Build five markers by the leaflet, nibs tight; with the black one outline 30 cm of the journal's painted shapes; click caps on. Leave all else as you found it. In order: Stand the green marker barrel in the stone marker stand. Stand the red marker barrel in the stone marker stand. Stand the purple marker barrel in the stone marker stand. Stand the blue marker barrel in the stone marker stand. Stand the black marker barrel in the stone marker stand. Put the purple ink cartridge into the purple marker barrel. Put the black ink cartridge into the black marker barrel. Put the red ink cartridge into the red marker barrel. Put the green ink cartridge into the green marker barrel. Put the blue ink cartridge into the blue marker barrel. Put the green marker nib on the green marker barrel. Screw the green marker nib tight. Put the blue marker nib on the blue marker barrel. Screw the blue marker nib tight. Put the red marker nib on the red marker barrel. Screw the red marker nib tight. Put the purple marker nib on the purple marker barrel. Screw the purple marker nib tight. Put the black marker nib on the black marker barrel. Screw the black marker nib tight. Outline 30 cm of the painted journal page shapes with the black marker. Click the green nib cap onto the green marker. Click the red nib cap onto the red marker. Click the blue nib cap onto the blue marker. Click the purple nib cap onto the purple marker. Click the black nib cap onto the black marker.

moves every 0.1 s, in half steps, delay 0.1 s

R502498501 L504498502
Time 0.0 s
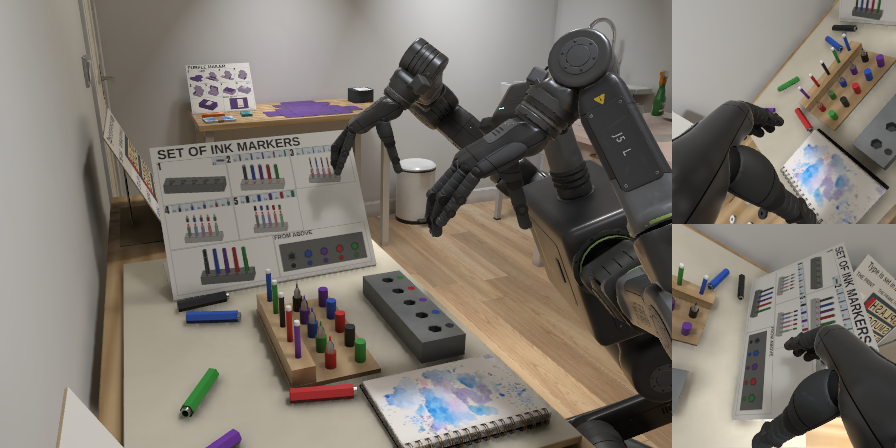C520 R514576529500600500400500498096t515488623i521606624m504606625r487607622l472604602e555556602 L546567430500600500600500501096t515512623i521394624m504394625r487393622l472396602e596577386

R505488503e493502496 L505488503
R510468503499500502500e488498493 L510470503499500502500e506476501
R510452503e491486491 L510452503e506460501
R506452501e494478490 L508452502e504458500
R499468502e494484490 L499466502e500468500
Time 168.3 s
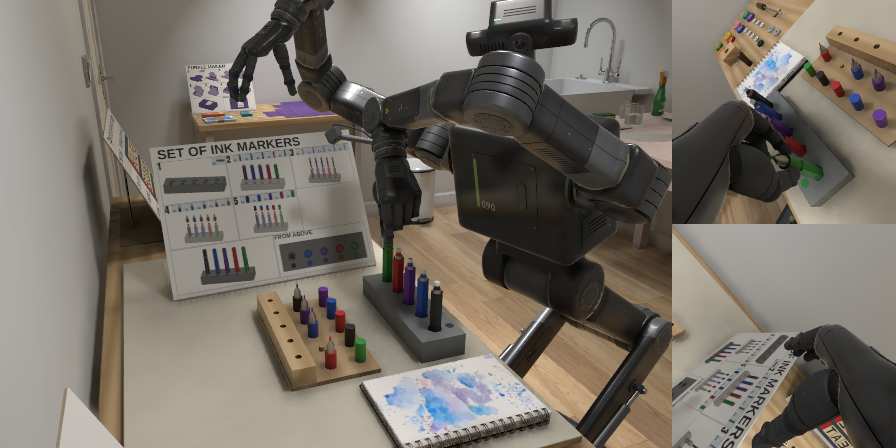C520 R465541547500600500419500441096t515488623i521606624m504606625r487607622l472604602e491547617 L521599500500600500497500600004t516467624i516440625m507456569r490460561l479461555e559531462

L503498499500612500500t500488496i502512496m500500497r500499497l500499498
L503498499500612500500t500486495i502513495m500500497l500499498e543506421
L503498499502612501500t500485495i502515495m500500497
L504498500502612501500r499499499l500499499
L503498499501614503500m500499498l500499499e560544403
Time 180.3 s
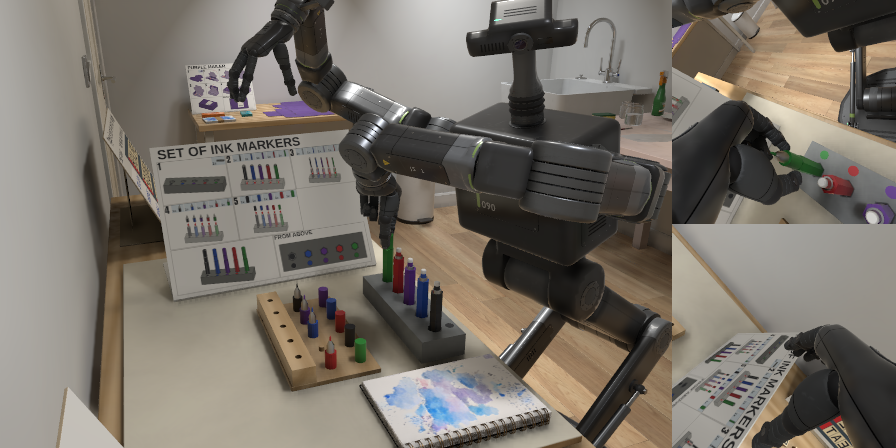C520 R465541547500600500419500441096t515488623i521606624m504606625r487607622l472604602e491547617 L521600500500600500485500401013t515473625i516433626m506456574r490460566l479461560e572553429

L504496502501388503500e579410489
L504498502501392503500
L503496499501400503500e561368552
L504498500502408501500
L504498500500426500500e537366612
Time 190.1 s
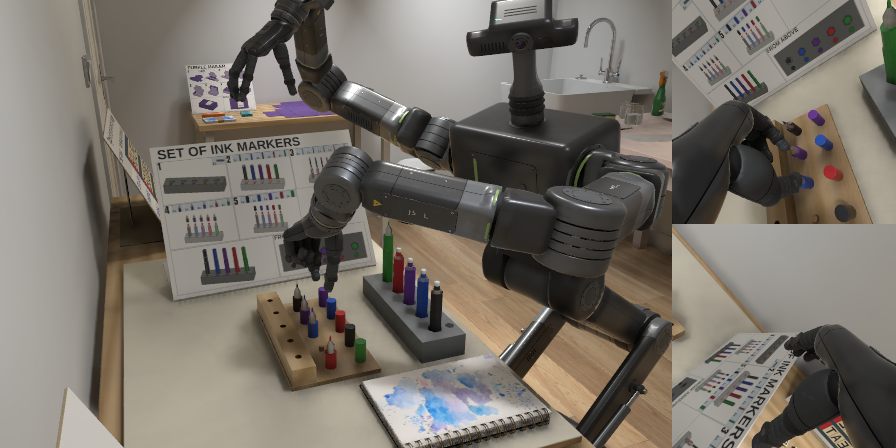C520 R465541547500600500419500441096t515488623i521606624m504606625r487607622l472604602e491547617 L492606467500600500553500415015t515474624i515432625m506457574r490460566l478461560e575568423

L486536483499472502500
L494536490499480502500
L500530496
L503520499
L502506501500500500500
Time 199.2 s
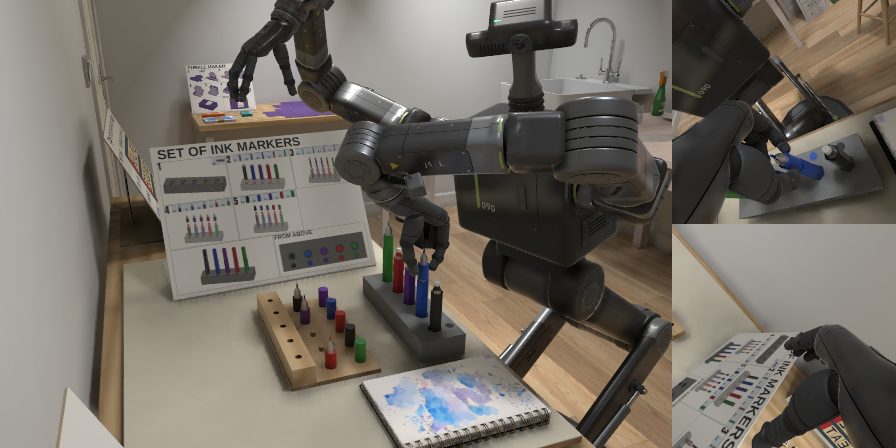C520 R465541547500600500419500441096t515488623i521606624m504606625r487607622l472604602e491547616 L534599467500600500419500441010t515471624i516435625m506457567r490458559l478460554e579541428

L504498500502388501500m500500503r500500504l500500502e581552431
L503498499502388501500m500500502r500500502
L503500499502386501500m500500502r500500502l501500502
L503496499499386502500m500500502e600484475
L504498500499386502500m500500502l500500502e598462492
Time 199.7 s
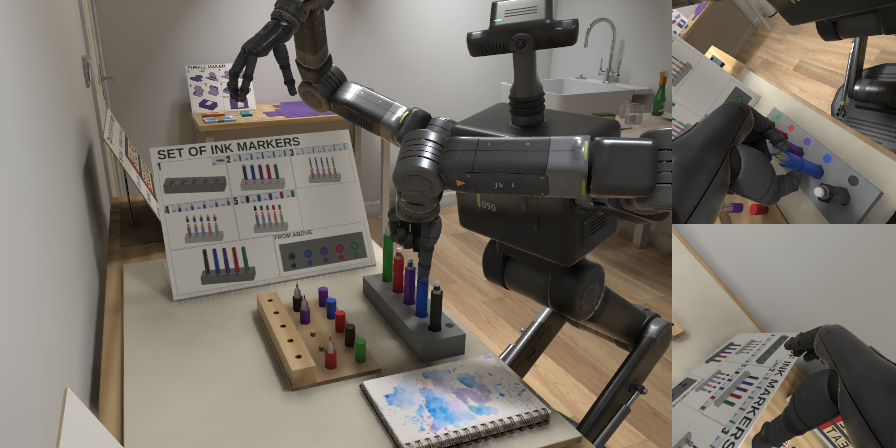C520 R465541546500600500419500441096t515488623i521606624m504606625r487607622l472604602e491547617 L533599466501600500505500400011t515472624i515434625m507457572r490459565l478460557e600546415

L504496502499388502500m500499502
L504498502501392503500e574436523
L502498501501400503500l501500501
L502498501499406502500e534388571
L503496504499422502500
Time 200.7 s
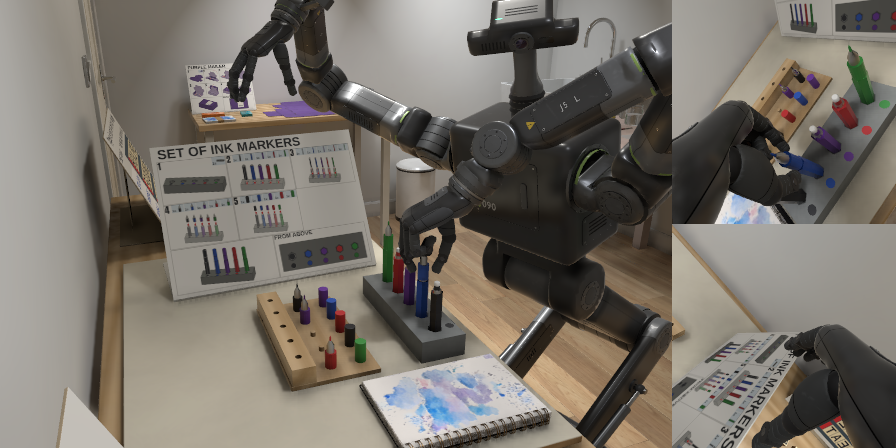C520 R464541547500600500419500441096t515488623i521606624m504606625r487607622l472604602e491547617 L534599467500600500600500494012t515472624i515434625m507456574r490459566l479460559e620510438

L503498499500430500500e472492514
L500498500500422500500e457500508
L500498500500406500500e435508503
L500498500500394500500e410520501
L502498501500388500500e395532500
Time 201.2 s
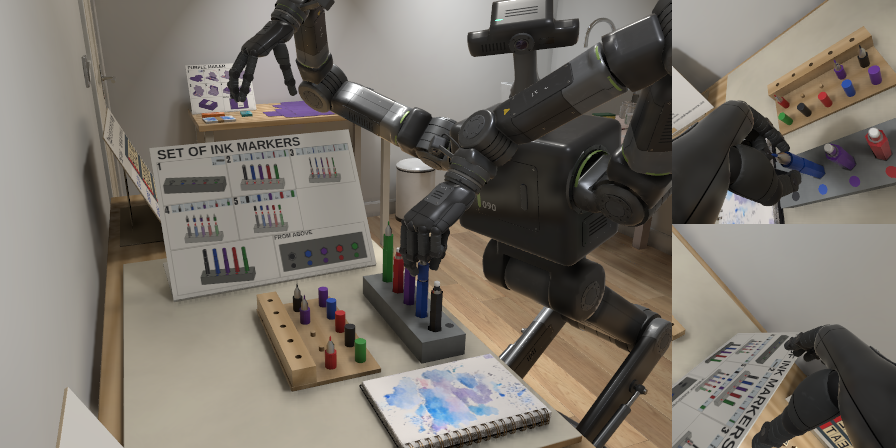C520 R465541547500600500419500441096t515488623i521606624m504606625r487607622l472604602e491547617 L534599467500600501581500559012t515472624i515434625m507456574r490459566l479460559e612509441

L504498500500386500500e388546496
L504500500501384498500e393544508
L504500500501386498500
L504500502501386498500
L504500502499386497500
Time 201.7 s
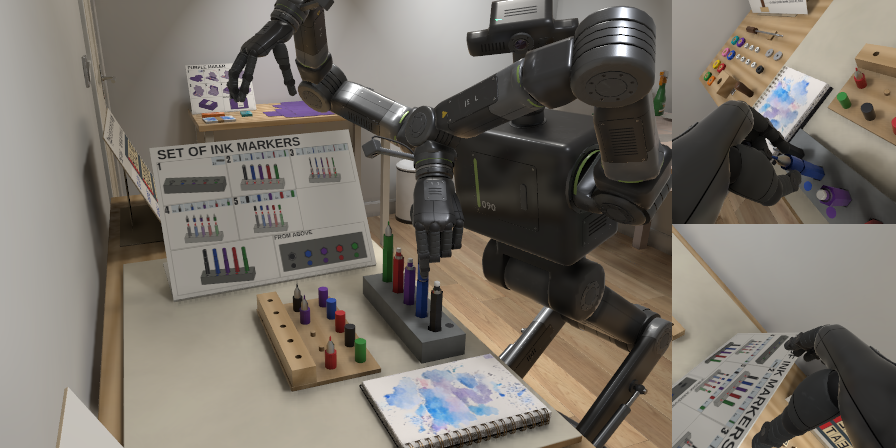C520 R464541547500600500419500441096t515488623i521606624m504606625r487607622l472604602e491547617 L533599466499600501496499600012t515472624i515434625m507456574r490459566l479460559e587517443

L504500500501388498500
L503500499501394498500e465504535
L503498499501408498500e481476563
L502496501500430500500t500497500i500504500e491462579
L502496501499462502500t500496500i500505500
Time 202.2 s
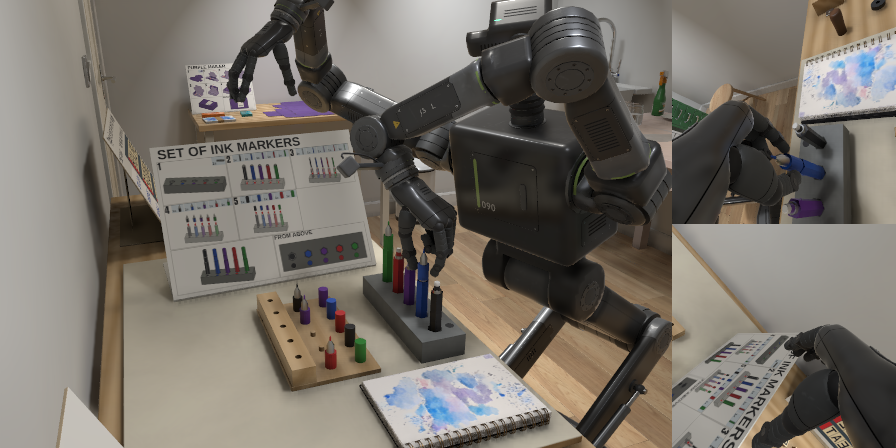C520 R464541546500600500419500441096t515488623i521606624m504606625r487607622l472604602e491547617 L534599467501600500419500559012t515472624i515434625m507456574r490459566l479460559e577517454

hold
Lt500497500i501505500
Lt500501500i500501500
Lt500495499i501507498m500500499r500500499l500500499
Lt501489497i502511496m500500497r500500497l500500497
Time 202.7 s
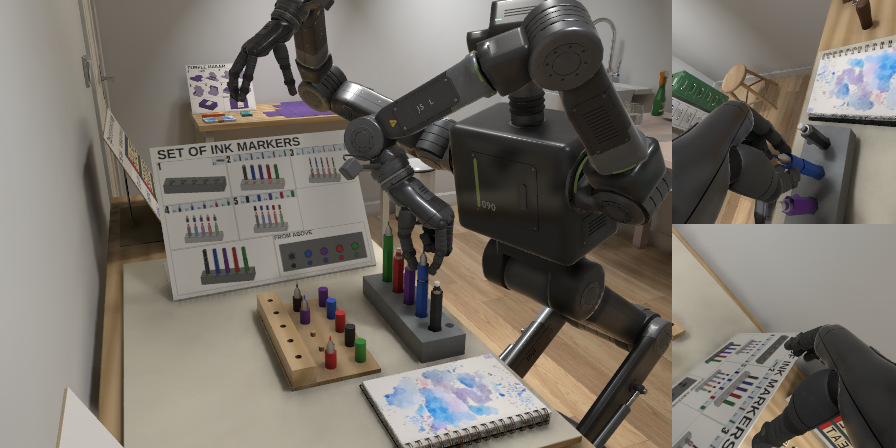C520 R465541547500600500419500441096t515488623i521606624m504606625r487607622l472604602e491547617 L534599467500600500414500550007t515470624i515439626m507456574r490459566l479460559e576514460

L503498499500502500500t501485495i502514495
L503498499500520500500t501485495m500500497r500500497e501504489
L503498499500546500500t501485495i502514495m500500497r500500497l501500498e506514464
L503498499500574500500i503515495m500500497l501499498
L503498499502596501500t502484495m500500497r500500497l501499498
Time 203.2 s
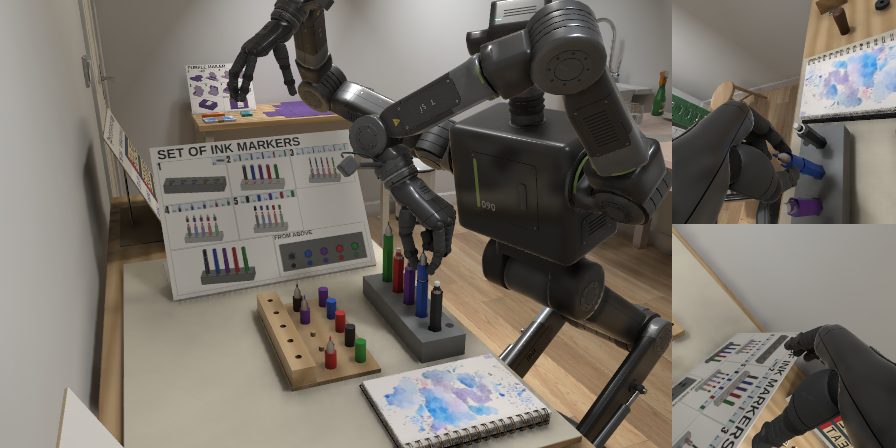C520 R465541547500600500419500441096t515488623i521606624m504606625r487607622l472604602e491547617 L534599467500600500426500567004t515467624i516440625m507456570r490460561l479460556e577515457

L504498500500608500500m500500497r500500497l500500498e533506448
L504498500499612502500i502516494m500500497l500500498
L501498498501612503500m500500497r500499497l500500498
L501498498501612503500
L502498501500612500500m500500497l500499498
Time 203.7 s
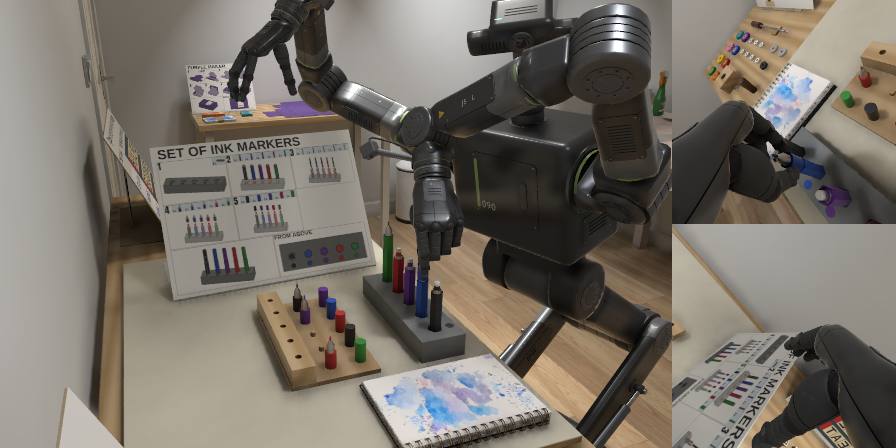C520 R465541547500600500419500441096t515488623i521606624m504606625r487607622l472604602e491547617 L534599467500600501511499599004t515467624i516440625m507456566r491459558l479460553e587517444

L502498501500612500500e579532422
L503498499499614502500m500499498r499499499
L504498500501614503500e595560418
L504498500502608501500
L503498499502602501500
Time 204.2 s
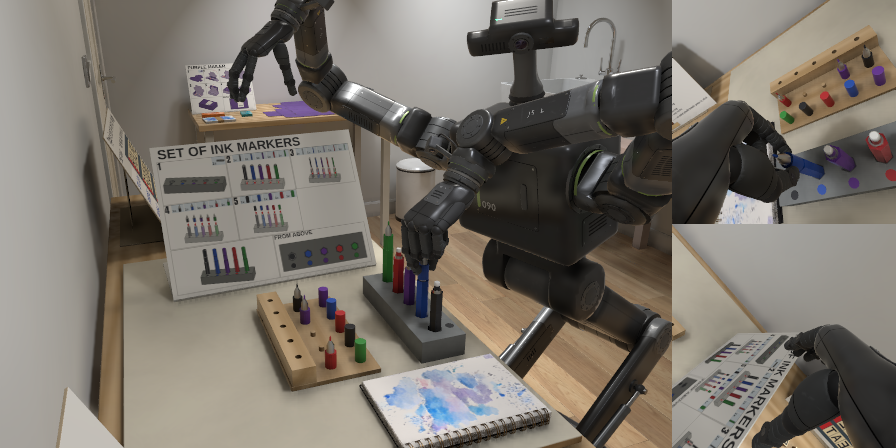C520 R465541547500600500419500441096t515488623i521606624m504606625r487607622l472604602e491547617 L534599467500600500589499545004t515467624i516440625m507455563r490458556l478459551e607526425

L501498498502596501500e562564454
L501498498501592503500
L501498498502588501500
L503498499502588501500e500584466
L502498501500590500500e476602464
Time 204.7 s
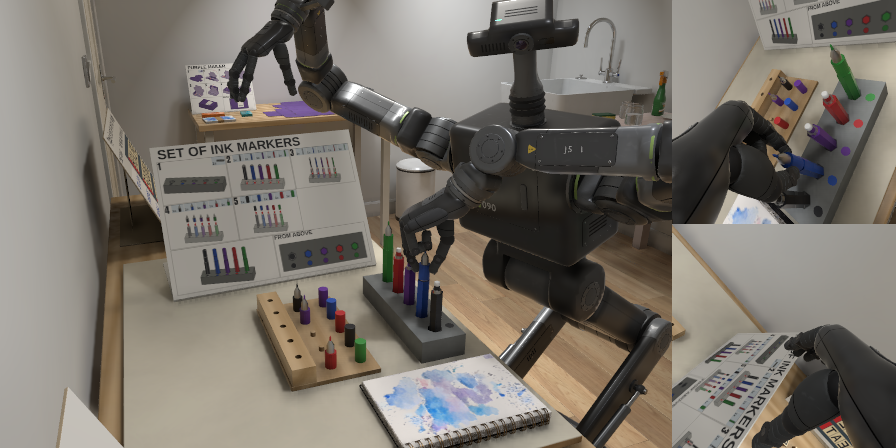C520 R465541547500600500419500441096t515488623i521606624m504606625r487607622l472604602e491547617 L534599467500600500594500466004t515467624i516440625m507455563r490458556l478459551e620542413

L501500498500594500500e455608473
L501500498500602500500
L503498499502610501500
L504500502502614501500
L502498501500616500500
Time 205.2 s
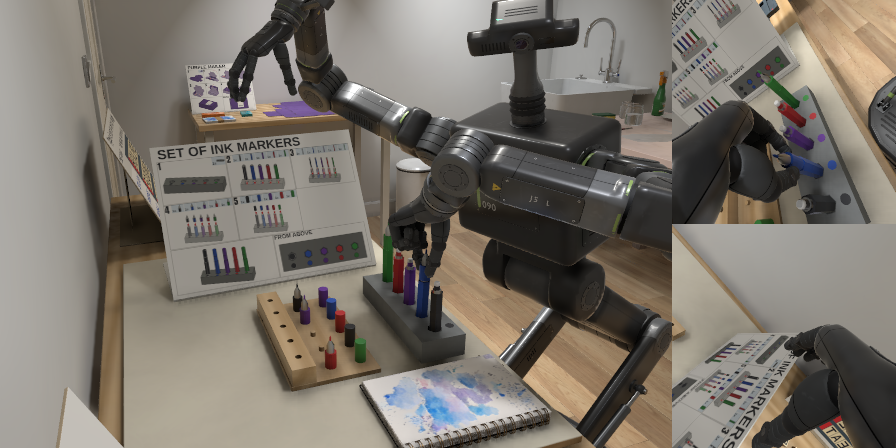C520 R465541547500600500419500441096t515488623i521606624m504606625r487607622l472604602e491547617 L534599466500600500535500406004t515467624i516440625m507455563r490458556l478459551e609563409

L502498501499614502500e400510532
L502498501499614502500e405492539
L502500501499614502500
L502500501498614499500e414486549
L500500500497614501500e425456553
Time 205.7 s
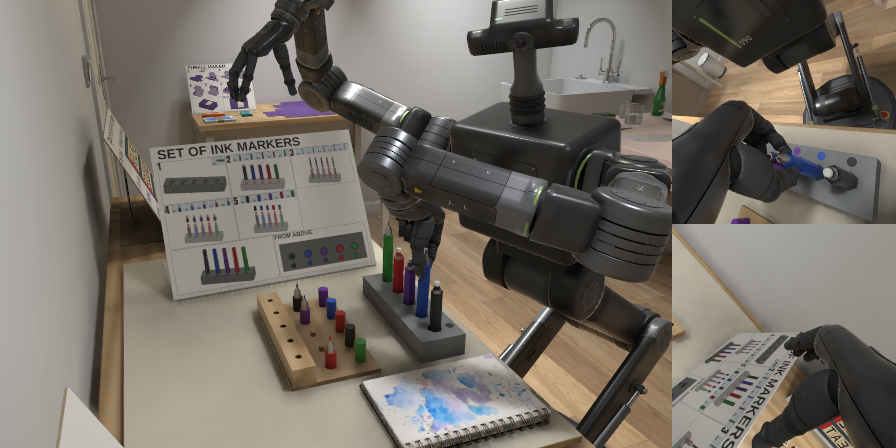C520 R465541547500600500419500441096t515488623i521606624m504606625r487607622l472604602e491547617 L534599467499600502440501420004t515467624i516440625m507455563r490458556l478459551e586566416

L501498498497614501500t503484495i502515495r500499500e441422557
L503498499497614501500e459396562
L504498500497606501500e473396561
L504498497497590501500e485418551
L502498496500564500500t501491497i501510497e491448536
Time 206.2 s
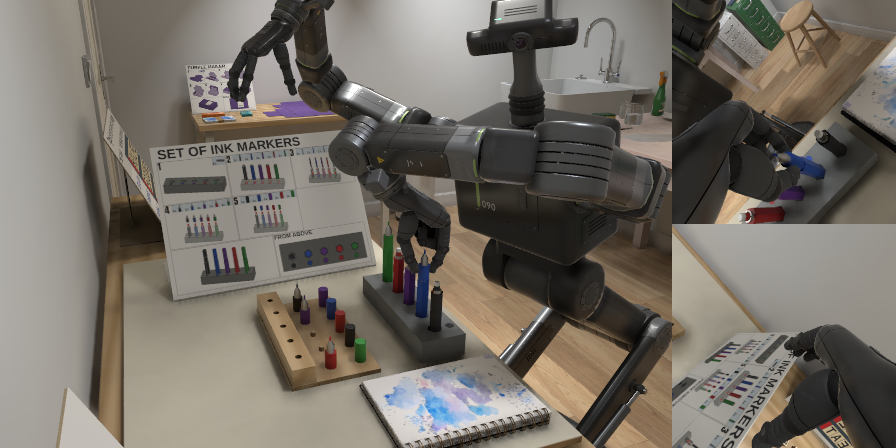C520 R465541547500600500419500441096t515488623i521606624m504606625r487607622l472604602e491547617 L534599467500600500400500503004t516467624i516440625m507455563r490457556l478459551e573548430

L501498498500534500500t500498500i500502500
Lt500501500i500499500
Lt500502500i500499500
L503500499499490502500i500498499
L503500499500466500500t500502500i500498500
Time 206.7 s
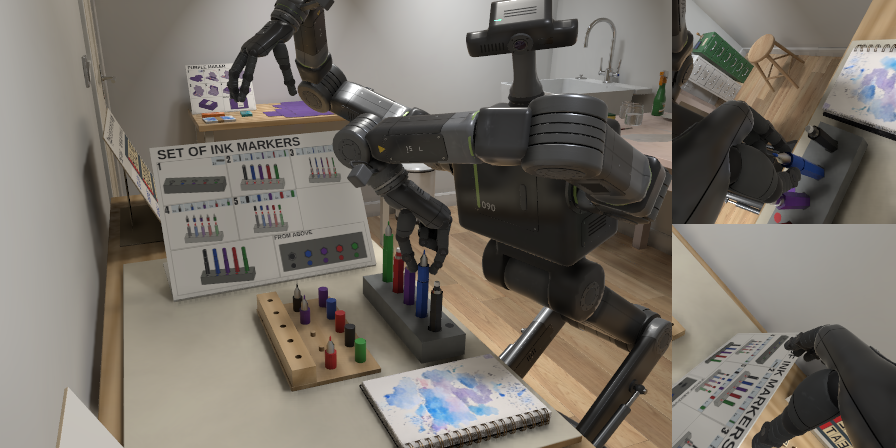C520 R465541547500600500419500441096t515488623i521606624m504606625r487607622l472604602e491547616 L534599467500600500403500524008t516469624i515438626m507455563r490457556l478459551e572541435

L503498499500438500500t500503500i500497500e512504486
L503498499500412500500t500502500i500497500m500500502r500501502l500501501e526500478
L503498499500394500500m500501505l500501503e537498470
L503500499502388501500m500503506r500502506l500501503
L503496499502386501500m499501507r500501504l501501506e561500456
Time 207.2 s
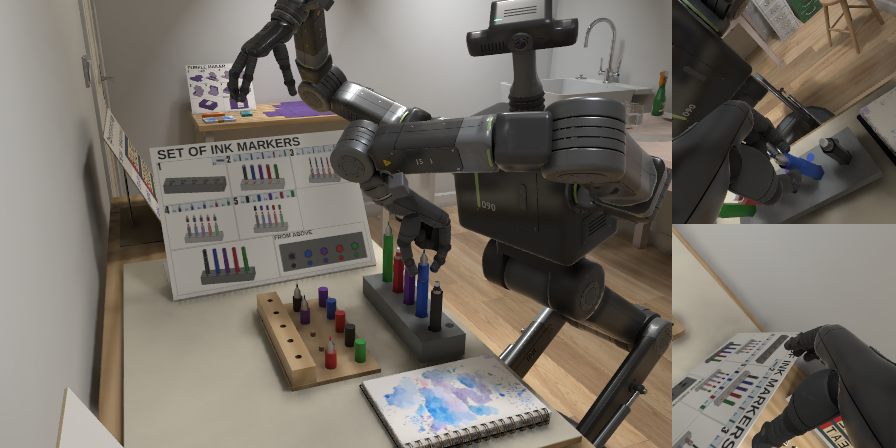C520 R465541547500600500419500441096t515488623i521606624m504606625r487607622l472604602e491547617 L534599467500600500409500458011t516472624i515434625m507456566r490458558l478460553e576541430

L504496500500388500500e572522444
L504496500500386500500t499501500m499499504r500500502l500500503e582546433
L503498499502386501500m500500502r500500502l500500502
L504498497502386501500m500500502r500500502
L504498500499386502500m500500502r500500502e600484475
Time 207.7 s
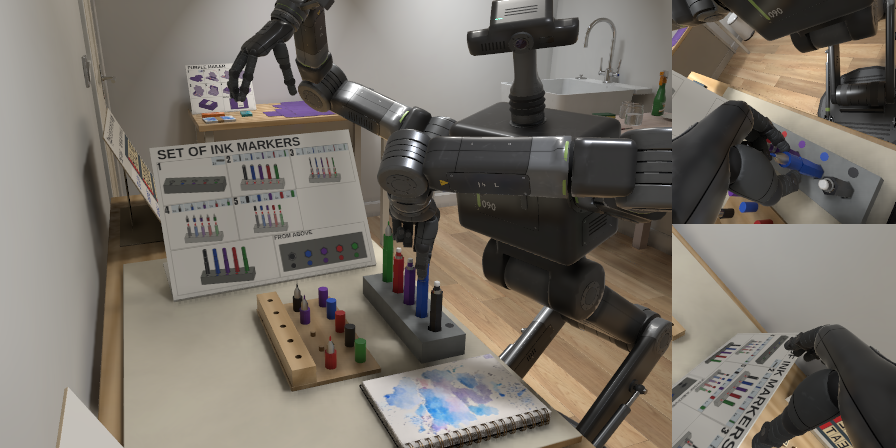C520 R465541547500600500419500441096t515488623i521606624m504606625r487607622l472604602e491547617 L533599467501600500485500401012t515472624i516434625m506457572r490459563l478460558e595547417

L504496502499388502500r500500502l500500501e594468490
L502496501501388503500e587450507
L502496501501392503500
L504496502501402503500r500500501e555416541
L504496502499410502500
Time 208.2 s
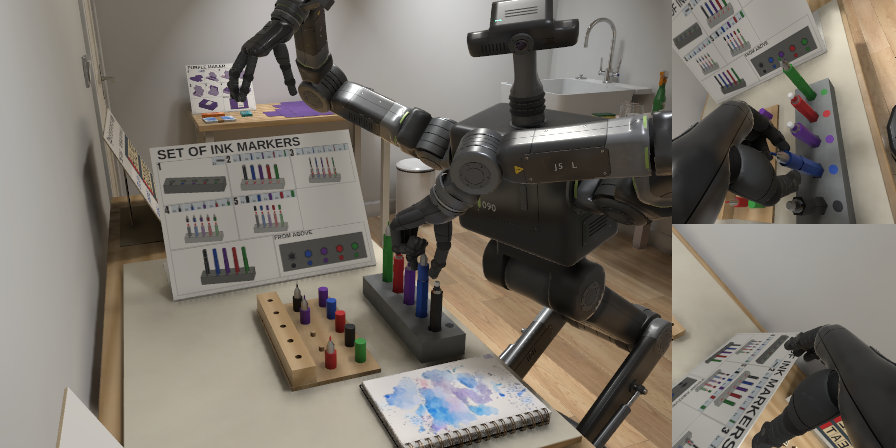C520 R465541547500600500419500441096t515488623i521606624m504606625r487607622l472604602e491548617 L534599466501600500573500431012t515472624i516434625m506457574r490459565l478461559e617538416

L504498502499422502500
L502498501500434500500e498388599
L502498501500444500500e490408597
L503498499498446499500e490444568
L504500500500444500500e489476533
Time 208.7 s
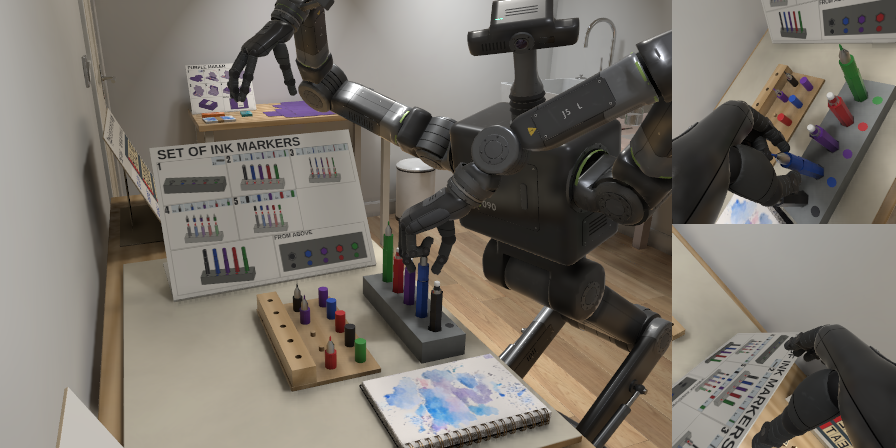C520 R465541547500600500419500441096t515488623i521606624m504606625r487607622l472604602e491547617 L534599467500600500599500485012t515472624i516434625m506457574r490459566l478461559e620512436

L503496499500436500500e481486517
L503496499500430500500e471492511
L500498500499420502500e455502507
L500500500499406502500e433512502
L500498500500392500500e409520500
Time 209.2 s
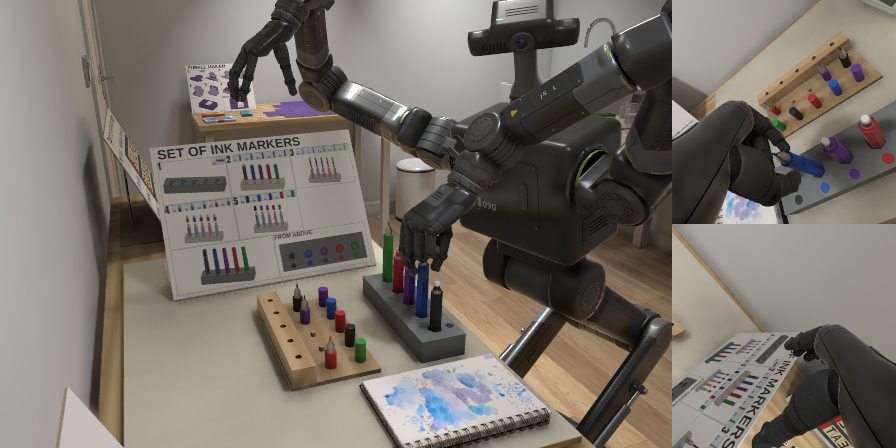C520 R465541547500600500419500441096t515488623i521606624m504606625r487607622l472604602e491547617 L534599467500600500590500544012t515472624i516434625m506457574r490459566l478461559e615509441

L502496501500388500500e396532498
L504498502501388498500e393536508
L504500500501386498500e403526527
L504500500501386498500e414524532
L504500502501386498500
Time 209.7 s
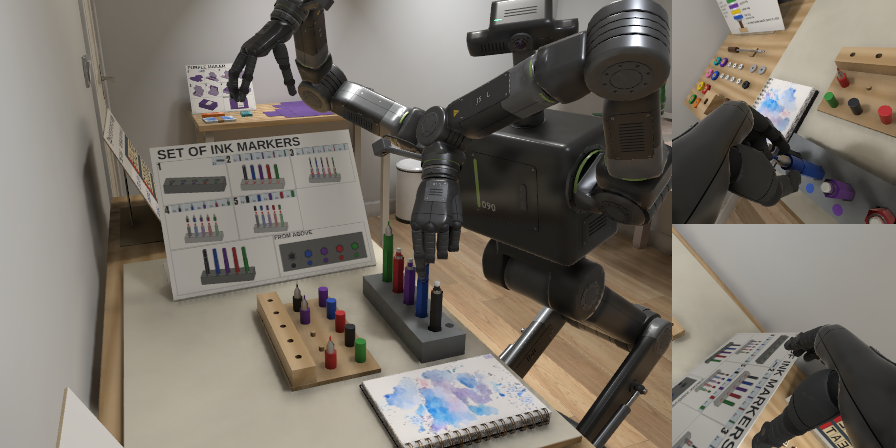C520 R464541547500600500419500441096t515488623i521606624m504606625r487607622l472604602e491547617 L533599466499600500514500599012t515472624i516434625m506457574r490459566l478461559e591515443

L504500502501386498500
L503500499501388498500
L503500499501394498500e464506533
L504500500501410498500e479478564
L503496499500434500500t500497500i500504500e490464577
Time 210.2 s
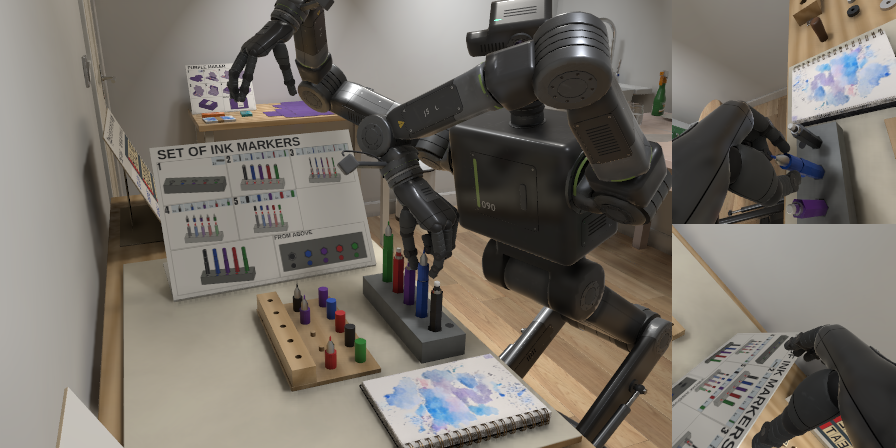C520 R465541547500600500419500441096t515488623i521606624m504606625r487607622l472604602e491547617 L534599467500600501427500568012t515472624i516434625m506457574r490459566l478461559e577519450

L502496501499466502500t500491500
Li500505500
Lt500497500i500505500
Li500503499
Lt501494498i501509497m500500498r500500498l501500499
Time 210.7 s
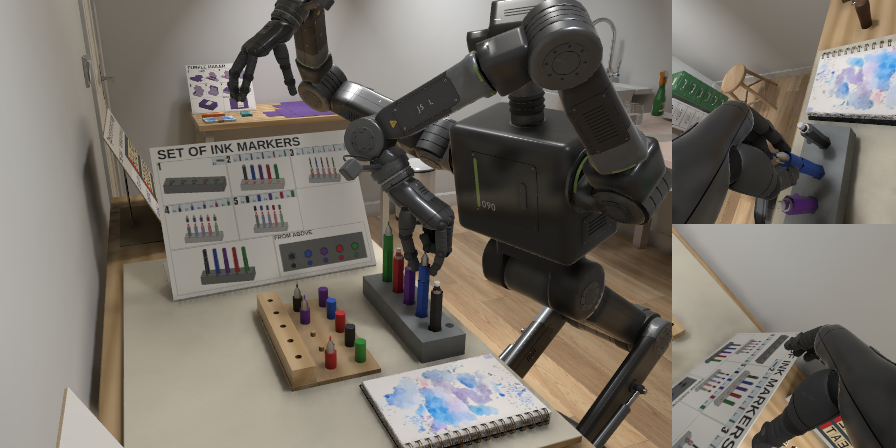C520 R465541547500600500419500441096t515488623i521606624m504606625r487607622l472604602e491547617 L534599467500600500414500551005t515467624i515438626m506457574r490459566l478461559e576514460

L503498499t502486495i502514495m500500497r500500497l501500497
L503498499500502500500t502483494i502515495
L503498499500522500500i503515495m500500497r500500497e501506487
L504498500500548500500m500500497r500500497l501500498e505516462
L503498499500578500500m500500497l501500498
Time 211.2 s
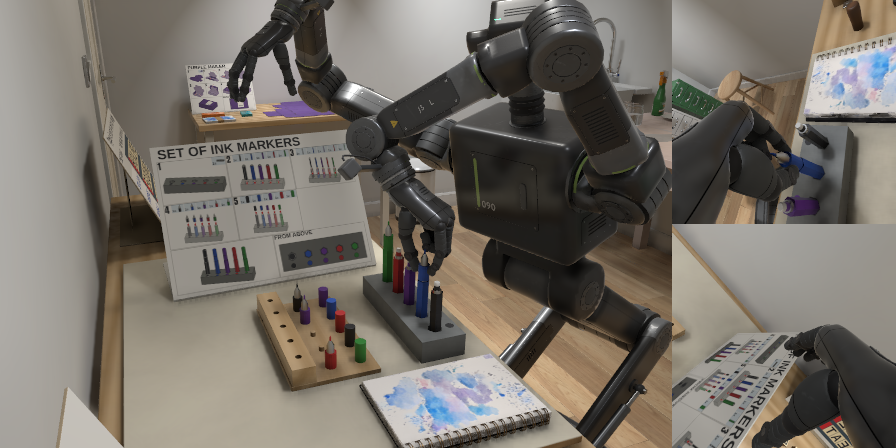C520 R465541547500600500419500441096t515488623i521606624m504606625r487607622l472604602e491547617 L534599467500600500419500559003t515466624i516439625m506456571r490459562l479461557e577515459

L503498499502598501500m500500497r500500497l500500498
L502498501500608500500m500500497l500500498e534506450
L502498501499610502500
L503498499501612503500m500500497r500499497l500499498
L503496499501612503500
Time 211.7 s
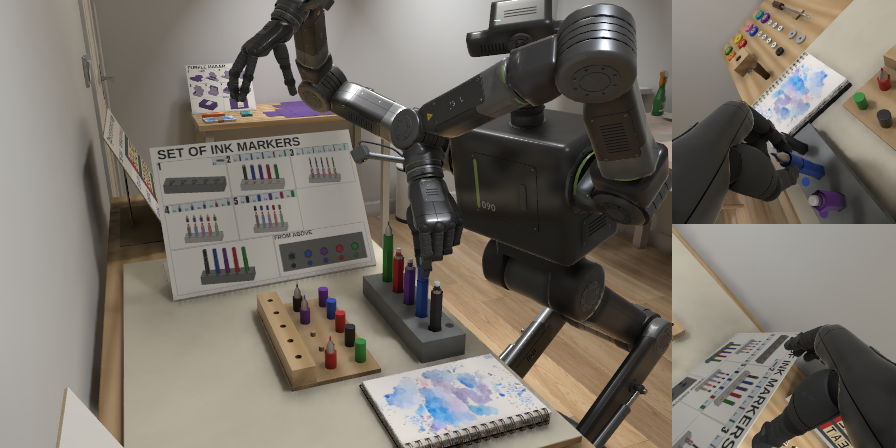C520 R465541547500600500419500441096t515488623i521606624m504606625r487607622l472604602e491547617 L534599467500600500494500600003t515466624i517439625m506456566r490460559l479460554e584517447

L503498499502612501500
L503498499500612500500m500499498r499499499l500499499e579532422
L503498499499612502500
L504498500501612503500
L504500500502608501500r500499499l500499499e588570427
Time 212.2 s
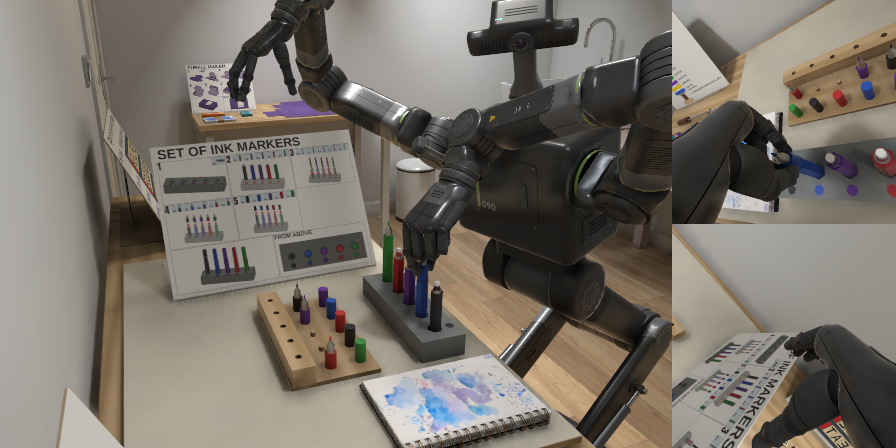C520 R465541547500600500419500441096t515488623i521606624m504606625r487607622l472604602e491547617 L534599467500600500580500560003t515466624i517439625m506455563r490458557l478459552e602523429

L503500499502602501500
L501498498502596501500
L501498498502590501500
L501498498502586501500
L502498501502586501500e498578470
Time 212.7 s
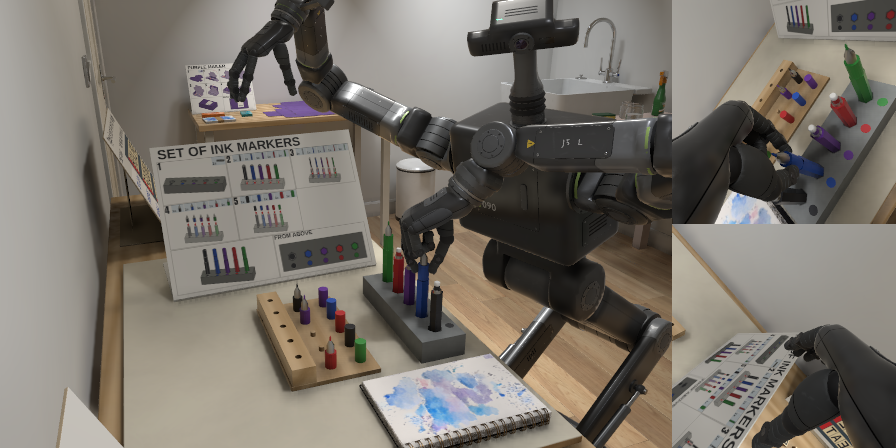C520 R465541547500600500419500441096t515488623i521606624m504606625r487607622l472604602e491547617 L534599467500600500598500479003t515466624i517439625m506455563r490457556l478458551e619540414

Re500500500 L502500501500588500500e478596470
L503500499500594500500e457606474
L502500496500602500500
L503500499500610500500
L502498501500614500500
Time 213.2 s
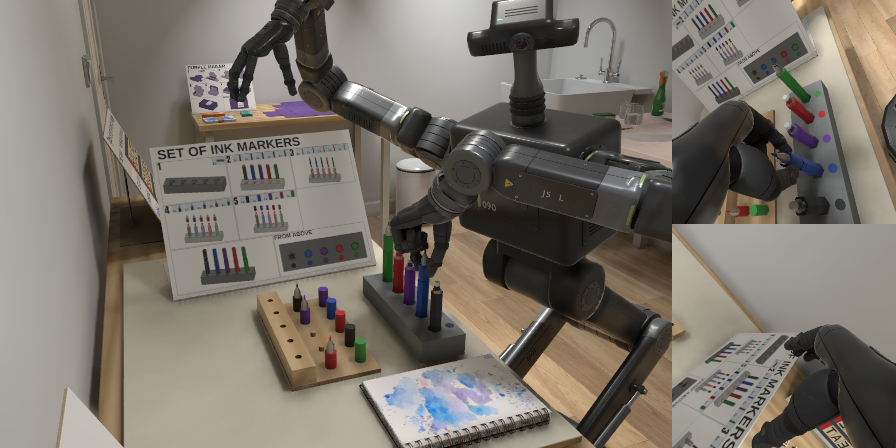C520 R465541546500600500419500441096t515488623i521606624m504606625r487607622l472604602e491547617 L534599466500600500552500415003t515466624i517439625m506455563r490457556l478458551e613561408

L502498501500616500500e403520522
L502498501500614500500
L502498501500612500500e403496540
L502498501499614502500e406490547
L503498499499612502500e417484548
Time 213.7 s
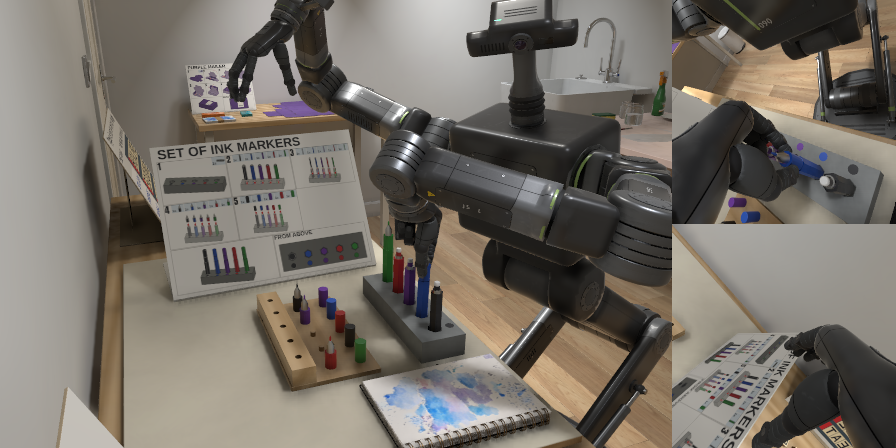C520 R465541547500600500419500441096t515488623i521606624m504606625r487607622l472604602e491547617 L534599467500600501457501410003t515466624i517439625m506455563r490457556l478458551e590566414

L503500499497612501500e429462550
L501500498497612501500e442428555
L500498500497614501500e459396562
L503498499497608501500e473392562
L504498497497590501500e485418551
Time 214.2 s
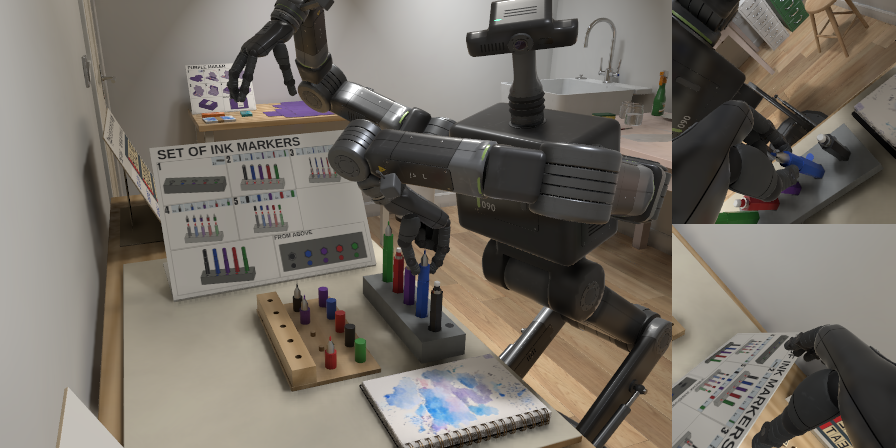C520 R465541547500600500419500441096t515488623i521606624m504606625r487607622l472604602e491547617 L534600467500600501401500486003t515466624i517439625m506455563r490457556l478458551e574553427

L504498497499566502500t502491497i501510497e491448536
L503498499500536500500t500498500i500502500
Lt500501500i500499500
Lt499501500i500498500
L503498499499490502500t499502500
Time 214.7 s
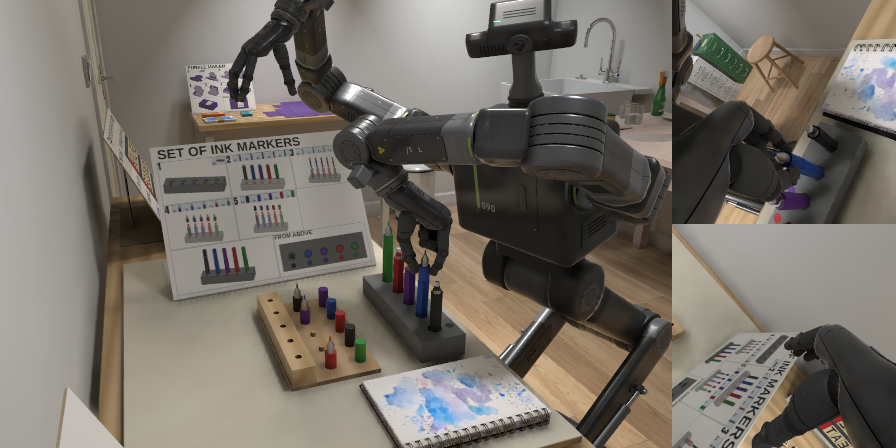C520 R465541547500600500419500441096t515488623i521606624m504606625r487607622l472604602e491548616 L534600467501600500403501525006t516467624i516438626m506455563r490457556l478458551e572541434

L503498499499466502500t500502500i500498500
L503498499502438501500t500502500e511502488
L503498499502412501500t500502500m500500502r500501502l500501501
L503498499500398500500t500502500i499499500m500501506r500503503l501502504e534500471
L503498499500392500500t500502500i499499500r500502506l500501503
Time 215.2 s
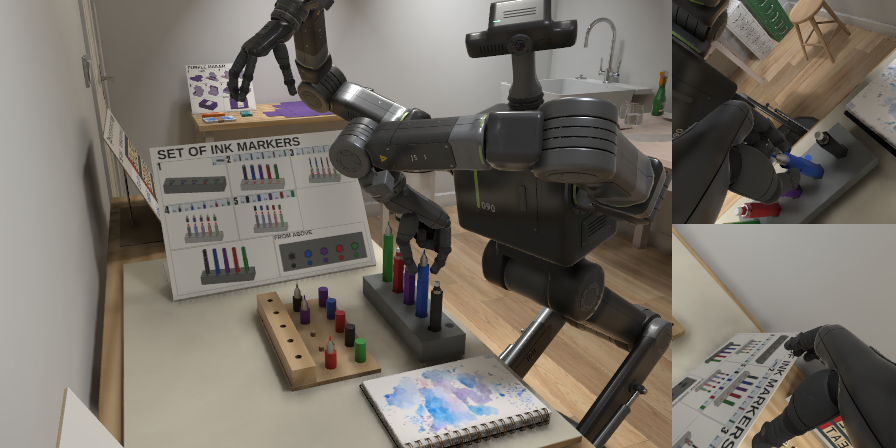C520 R465541547500600500419500441096t515488623i521606624m504606625r487607622l472604602e491547616 L534600467500600500402500478009t515470624i517436626m506455564r490458557l478458551e575541432

L503498499500390500500i499499500m500500505r500501504l501502505e561502456
L504498500502390501500m500499504r500500503l500500503e565526444
L503498499502390501500r500500502l500500503e578548433
L504498497502390501500m500500502r500500502l500500502
L503498499502388501500m500500502r500500502
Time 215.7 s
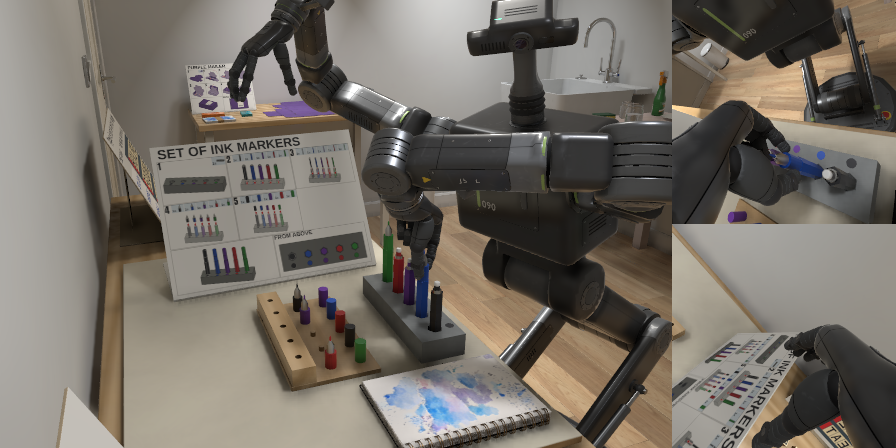C520 R465541547500600500419500441096t515488623i521606624m504606625r487607622l472604602e491547617 L534600467500600500462500408011t515471624i516434626m506456571r490460562l478460557e590546420

L504496502500390500500r500500502e593484476
L504498502500390500500m500500502r500500502l501500501
L503498499499390502500r500500502e591456500
L503498499501392503500
L504496502501398503500l500501501e561422534
